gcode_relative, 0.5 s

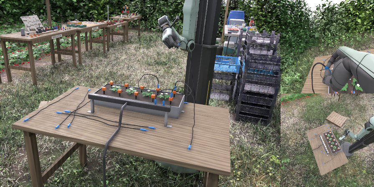R 365 244 1183, -31 67 -68, 91 43 0, 0, tips 22 43 128, 25 66 131, 8 54 76, -14 52 67. Base. Camera 1464 1454 1507, -51 -77 -38, -84 54 3

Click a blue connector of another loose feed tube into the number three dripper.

G91 G1 X0.0 Y0.0 Z0.0 A0.0 B0.0 C0.0 S0.2
M100 (base) 103.6 0.1 0.1
